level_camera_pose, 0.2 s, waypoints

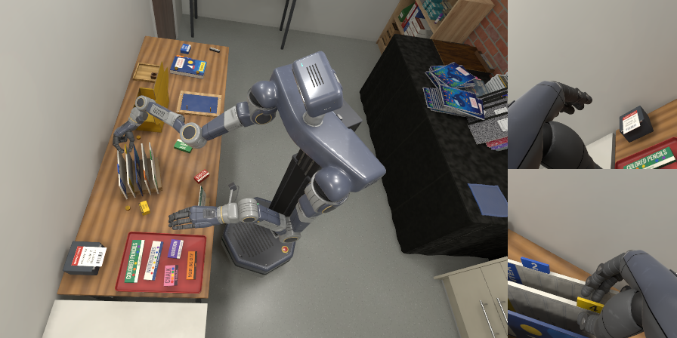R -438 1158 766, 7 86 -50, -97 -6 -24, 18, tips 15 31 125, 24 63 126, 6 64 125, -10 40 66, -22 39 59. L -101 993 371, -57 82 -6, 82 57 9, 96, tips 15 12 123, 21 -106 124, 4 -106 125, -13 -107 122, -28 -104 102. Base. Camera 1322, 12 85 52, 99 -14 0
R391789442507586450403494476018t500500500i500500500m500500500r500500500l500500500 L475748343443582494582557509096t500500500i500500500m500500500r500500500l500500500 B500500500

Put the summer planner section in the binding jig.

R391789442508587450403495476004t500509500i500492500m500493500l501500500
